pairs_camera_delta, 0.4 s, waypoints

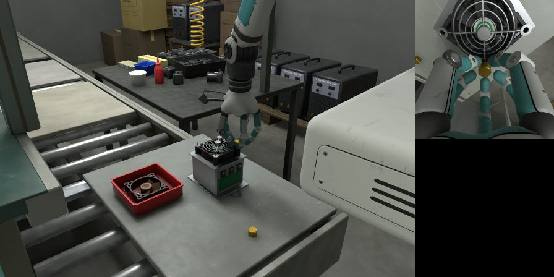R 86 4 937, 1 89 45, 89 -22 41, 29, tips 0 -22 146, 22 -7 147, 13 18 146, -13 18 146, -22 -7 147. Base. Camera 566, -1 -90 -44

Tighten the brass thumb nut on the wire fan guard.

position x=+0 y=+0 z=+0 rotation rx=-0.6 ry=-44.0 rz=-21.9 grip=+1 thumb thumb_x=+0 thumb_y=+0 thumb_z=+0 index index_x=+1 index_y=+0 index_z=+0 middle middle_x=+0 middle_y=+0 middle_z=+0 ring ring_x=+0 ring_y=+0 ring_z=+0 little little_x=-1 little_y=+0 little_z=+0
